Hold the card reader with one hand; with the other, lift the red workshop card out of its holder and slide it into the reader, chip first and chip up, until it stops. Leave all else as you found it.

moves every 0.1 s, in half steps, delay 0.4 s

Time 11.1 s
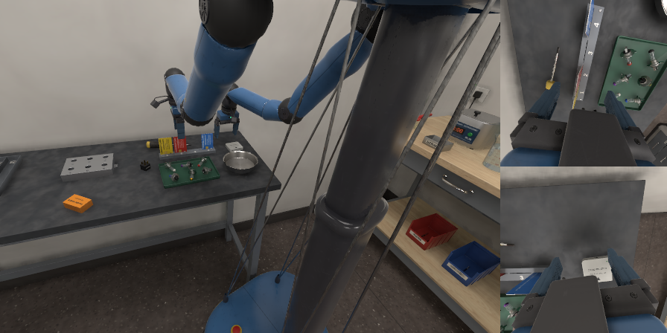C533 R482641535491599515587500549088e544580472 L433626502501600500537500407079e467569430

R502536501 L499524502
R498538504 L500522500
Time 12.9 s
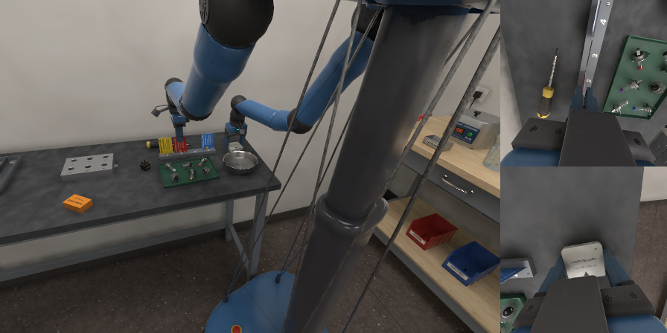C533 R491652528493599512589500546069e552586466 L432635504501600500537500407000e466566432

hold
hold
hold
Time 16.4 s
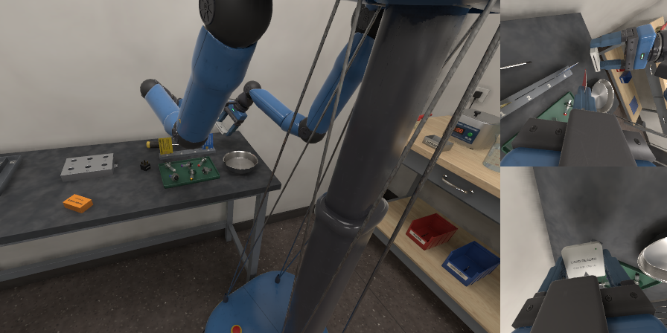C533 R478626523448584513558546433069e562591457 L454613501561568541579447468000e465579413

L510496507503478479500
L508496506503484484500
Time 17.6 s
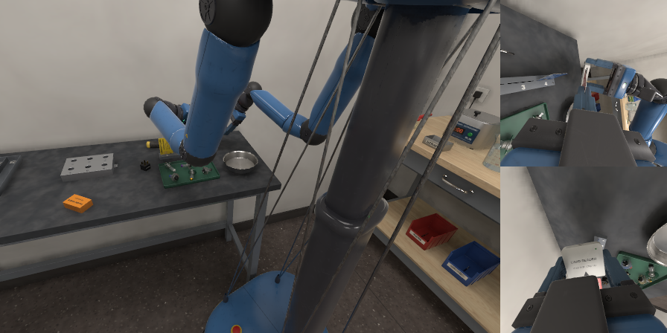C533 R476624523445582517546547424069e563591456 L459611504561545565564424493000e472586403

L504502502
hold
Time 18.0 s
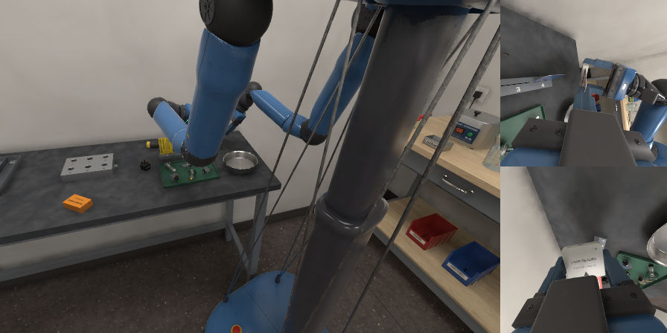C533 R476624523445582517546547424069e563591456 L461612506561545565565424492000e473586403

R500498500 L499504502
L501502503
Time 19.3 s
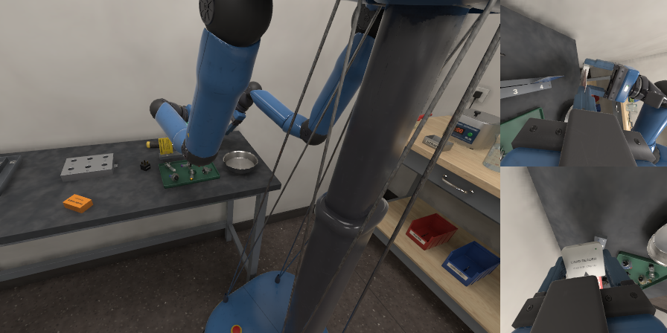C533 R476624523445582517546547424069e563591456 L463613507561545565565424492000e473586404

L517512516
L516510514
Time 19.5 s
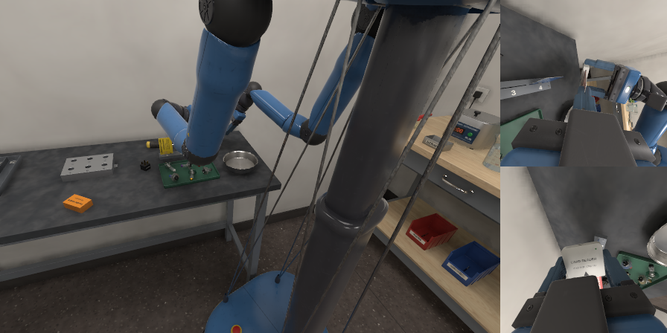C533 R476624523445582517546547424069e563591456 L465614509561545565565424492000e473586405

L512508512
L511506509
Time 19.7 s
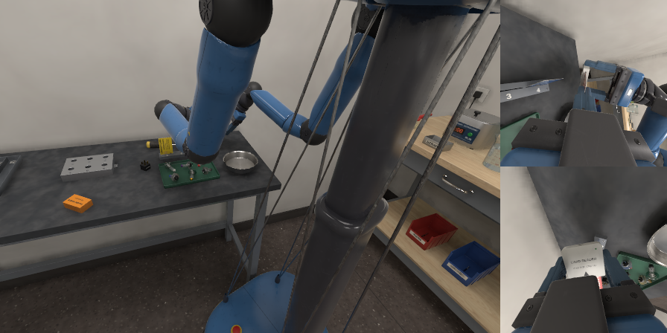C533 R476624523445582517546547424069e563591456 L466615511561545565565424492000e473586405

L508506508
hold
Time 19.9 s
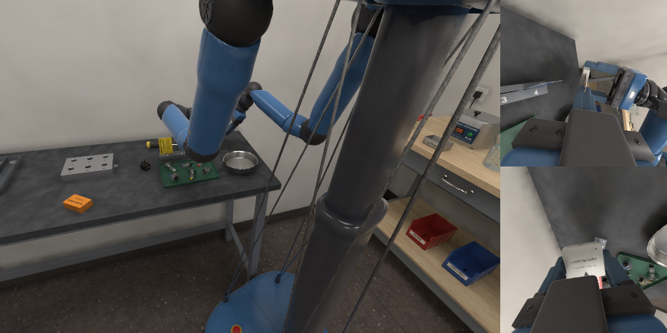C533 R477624523445582517546547424069e563591456 L468617513561545565565424492000e474585407

hold
hold
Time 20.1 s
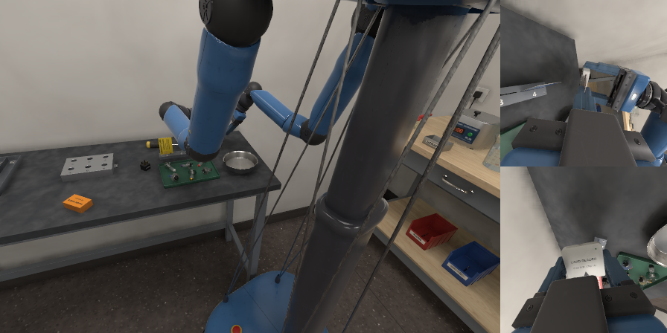C533 R476624523445582517546547424069e563591456 L469617514561545565564424492000e474585407

L505502502499500502526
hold
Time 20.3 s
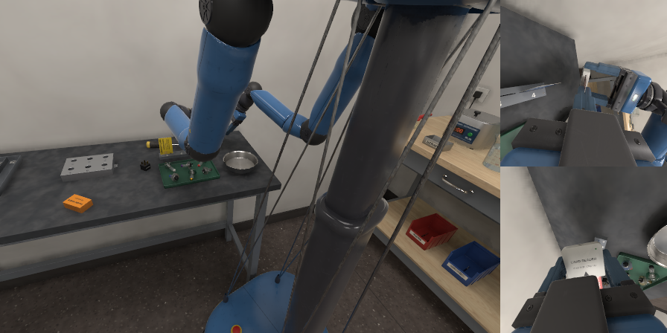C533 R477625523445582518546547424069e563591456 L469618514561545565564424492000e474585408

L505502502500500500500
hold
hold
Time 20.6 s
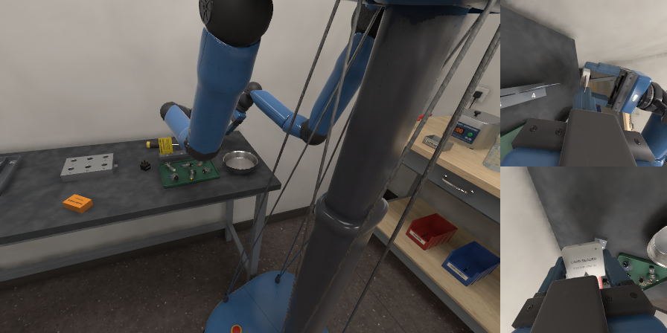C533 R477625523445582518545547424069e563591456 L469618514561545565565424492000e474585408

hold
hold
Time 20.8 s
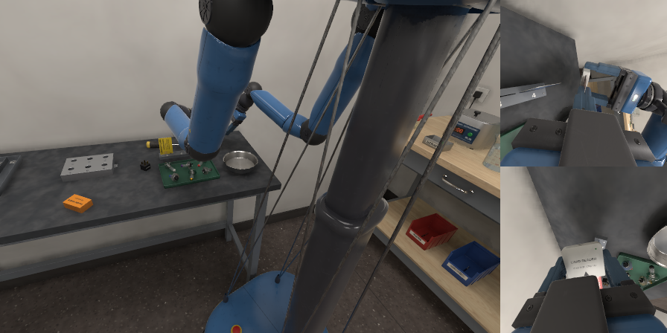C533 R477625523445582518545547424069e563591456 L469618514561545565565424492000e474585408

hold
hold
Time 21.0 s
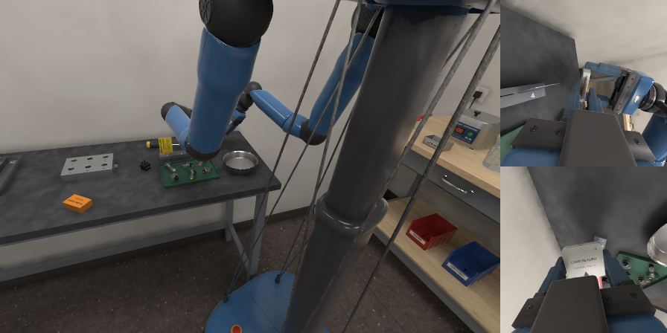C533 R476624523445582517546547424069e563591456 L470618515561545565565424492024e474585408

L490492489
L477484477
L462476461
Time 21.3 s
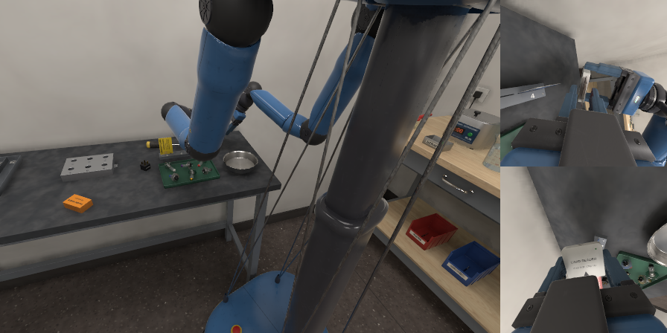C533 R476624523445582517546547424069e563591456 L470618515561545565565424492026e474585408

R501500498501498498500 L448470451
R503502499502492496500 L437478455
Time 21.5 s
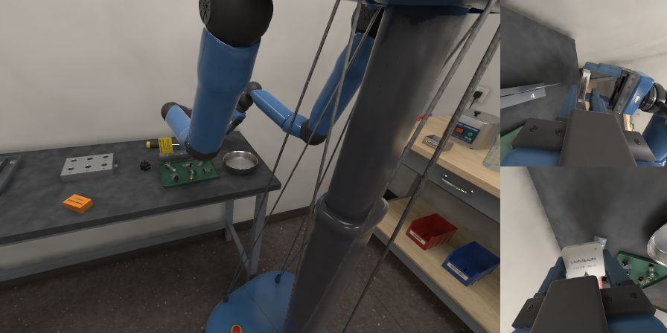C533 R476624523445582517546547424069e563591456 L469617514561545565565424492026e474585407

R506504501505486493500 L435488465
R510508502507478488500 L449496477
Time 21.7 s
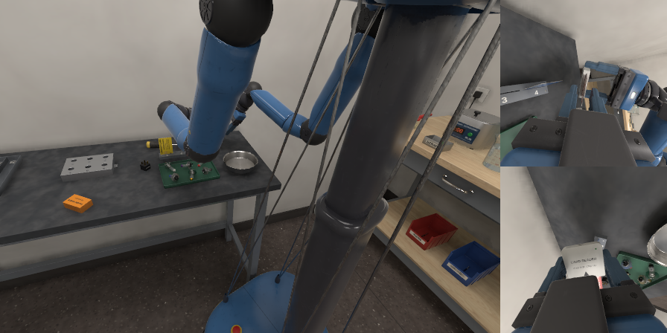C533 R476624523445582517546547424069e563591456 L466616511561545565565424492026e474585406

R510510502508472486500 L468500488
R512512503508470486500 L485500494
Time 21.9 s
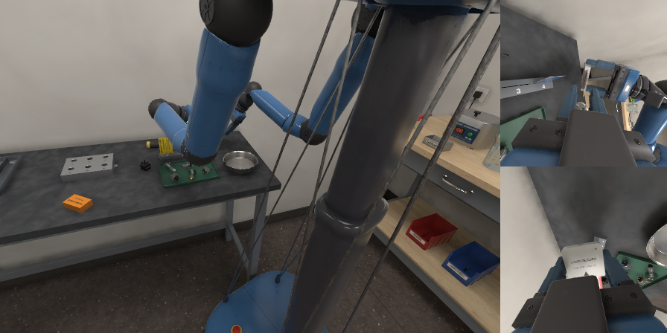C533 R477624522445582516548547426069e563591456 L458612505561545565565424492026e471586403

R514512502509468484500
R513510501511468485500
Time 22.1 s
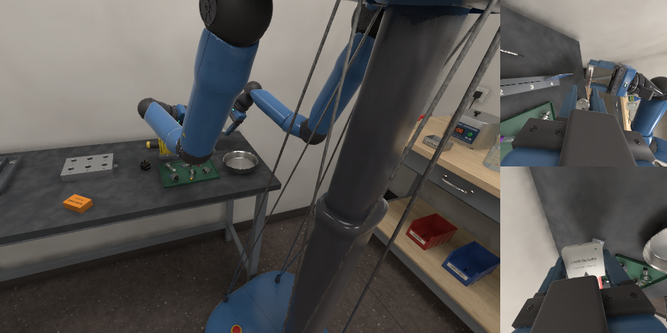C533 R478625523448584514556546432069e562591457 L452612502561545565565424492026e468585403

R513510501509470484500
R514512502509470484500
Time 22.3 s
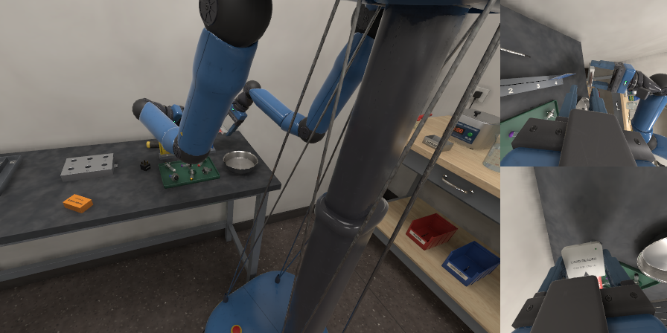C533 R479627523451586511566545440069e561590459 L450612501561545565565424492026e467584403

R514512504511470485500
R512510503511470485500
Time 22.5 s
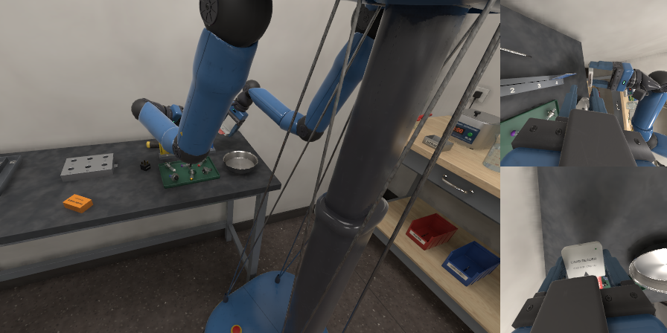C533 R480628523455589508576543451069e560590460 L450612501561545565565424492026e467584403

R513510501509470484500
R514510502509468484500
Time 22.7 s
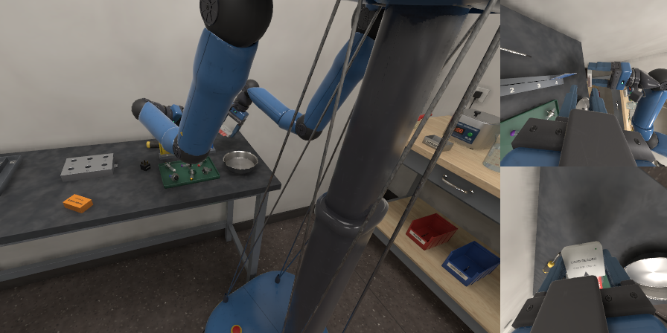C533 R482630523459591506583540462069e559589461 L450612501561545565565424492026e467585403

R514510504509468484500
R514510504509470484500
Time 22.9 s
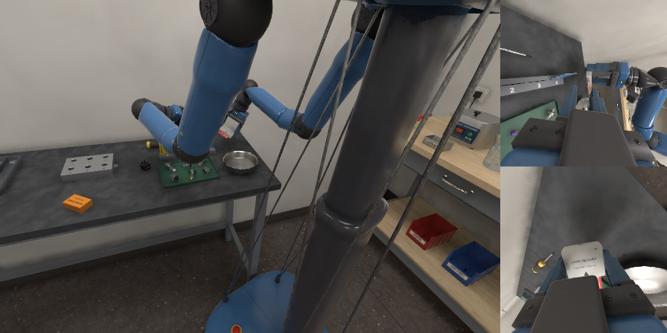C533 R483631524463593506588537471069e558589462 L450612501561545565565424492026e467585403

R514510504509470484500
R514510504511470485500
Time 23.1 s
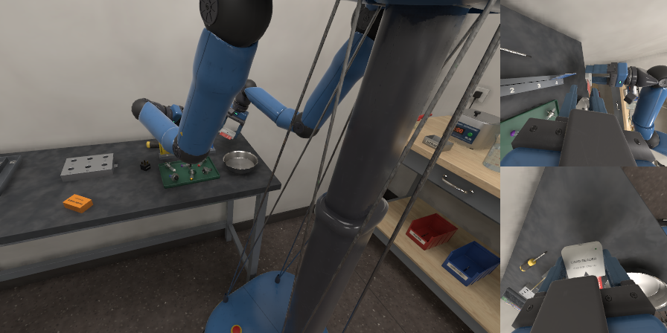C533 R485632524469595505594531486069e557588463 L450612501561545565565424492026e467585403

R514510504511470485500
R514510504509470484500
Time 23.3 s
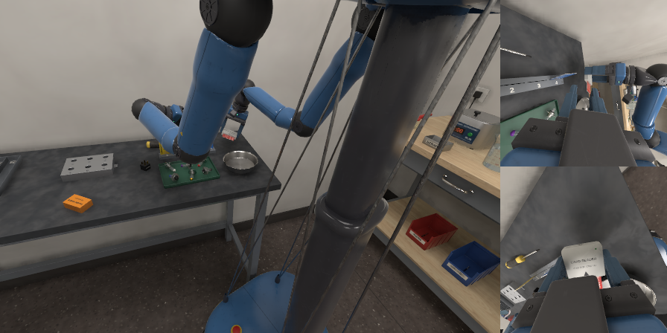C533 R486633525474597505597526499069e556587464 L450612501561545565565424492026e467585403

R513510506509470484500
R513518506510470487500
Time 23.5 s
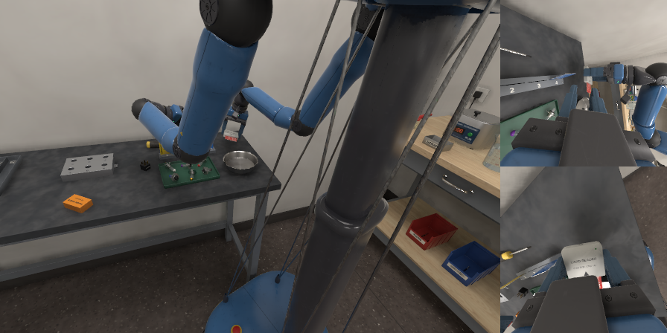C533 R488635525479598506597520511069e555587464 L450612501561545565565424492026e467585403

R510528507509472489500
R508544508507478490500
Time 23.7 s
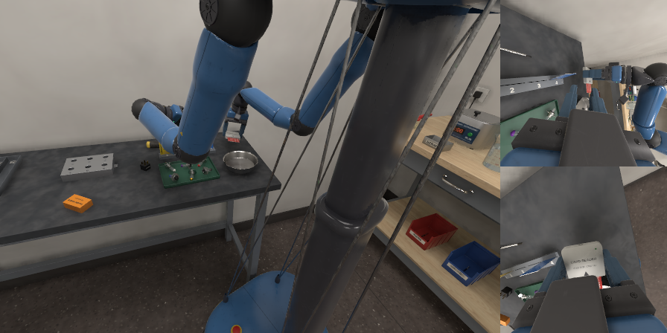C533 R489636526484599507596513523069e554587465 L450612501561545565565424492026e467585403

R502554510505486493500
R499550506503494497500
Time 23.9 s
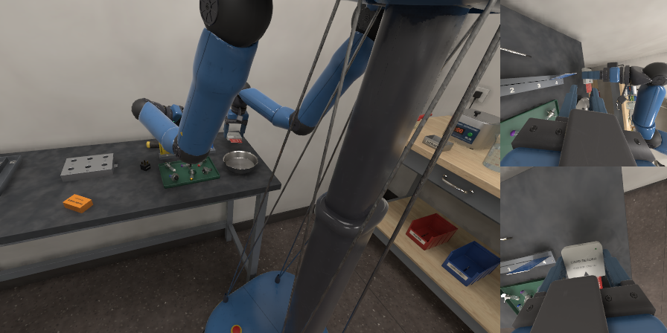C533 R490637526488599509594509532069e554587465 L450612501561545565565424492026e467585403

R498536504501498498500
R499520502
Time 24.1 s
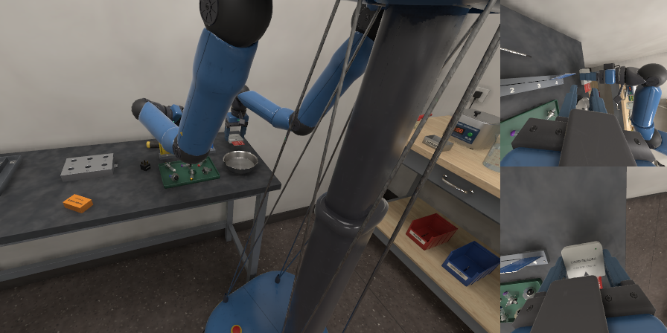C533 R491641527491599511591504542069e553587464 L450612501561545565565424492026e467585403

R499510502
hold
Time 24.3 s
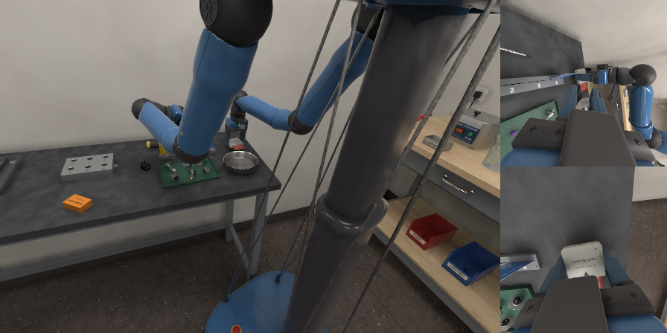C533 R491649528493599512589501546069e552586465 L450612501561545565565424492026e467585403

hold
hold
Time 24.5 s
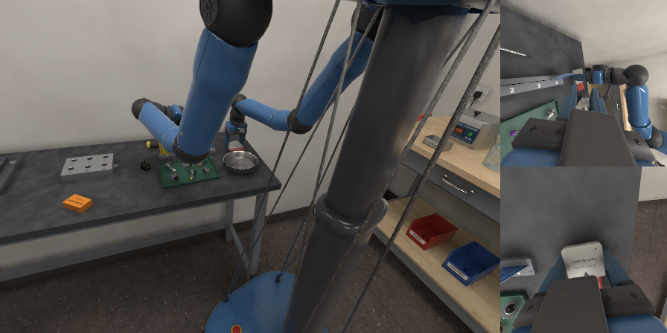C533 R491652529494599512589500546069e552586466 L450612501561545565565424492026e467585403

R501500498500500500519
hold
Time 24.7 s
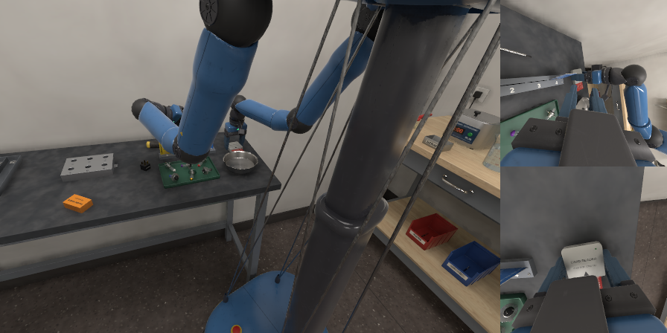C533 R491652529494599512589500546069e552586466 L450612501561545565565424492026e467585403

hold
hold
R500496500
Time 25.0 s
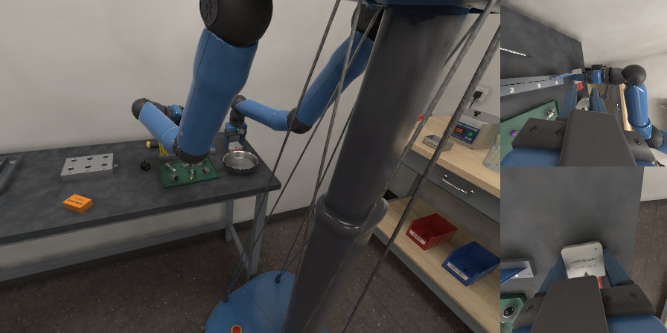C533 R491652529494599512589500546069e552586466 L450612501561545565565424492026e467585403

R501482498
R503464497
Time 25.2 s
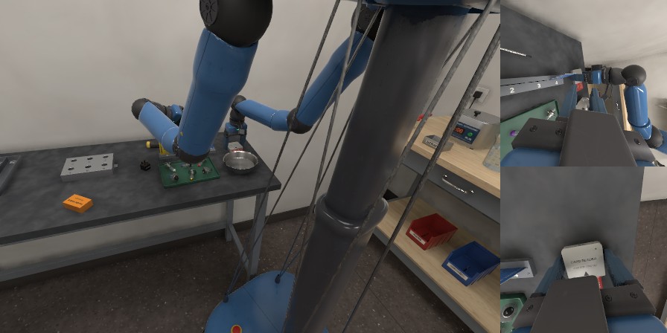C533 R491652528493599512589500546085e552586466 L450612501561545565565424492026e467585403

R506440492
R507422490
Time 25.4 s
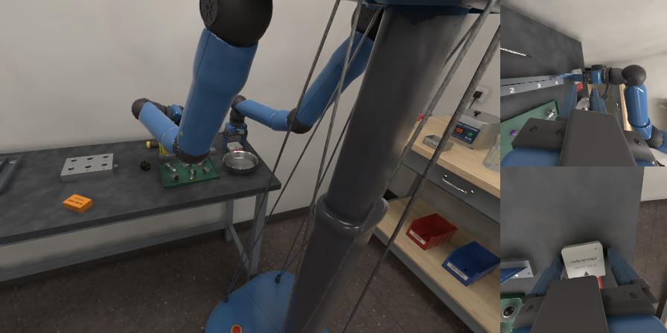C533 R491652528494599512589500546088e552586466 L450612501561545565565424492026e467585403

R504432491
R503456493
